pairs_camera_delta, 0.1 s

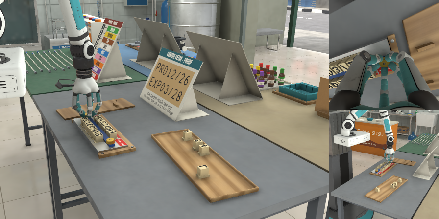R -304 15 1403, 0 94 34, 72 -23 66, 20, tips 0 -18 145, 17 -7 146, 11 15 146, -10 15 146, -18 -6 145. Base. Camera 530, 0 -94 -34

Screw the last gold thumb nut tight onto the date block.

position x=+0 y=-1 z=+0 rotation rx=-0.2 ry=+23.3 rz=+8.4 grip=-15 thumb thumb_x=+0 thumb_y=+20 thumb_z=-13 index index_x=-28 index_y=+13 index_z=-21 middle middle_x=-18 middle_y=-25 middle_z=-22 ring ring_x=+16 ring_y=-25 ring_z=-21 little little_x=+27 little_y=+10 little_z=-20 | base forward=+0 left=+0 turn_left=+0.0
